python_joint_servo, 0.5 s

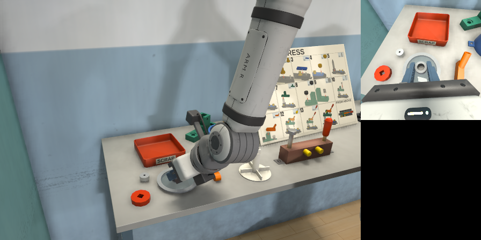R joints -41 45 121 -108 41 -18, 541 234 27, 69 -23 -69, -31 -95 0, 29. Torso joints 336. Camera 229 680 408, 51 -76 -40, -83 -56 0
arm.servo_j([-0.717, 0.787, 2.118, -1.878, 0.717, -0.313])
arm.gripper.move(0.029)
torso.move(0.336)

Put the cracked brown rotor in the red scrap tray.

arm.servo_j([-0.717, 0.767, 2.124, -1.864, 0.713, -0.331])
arm.gripper.move(0.046)
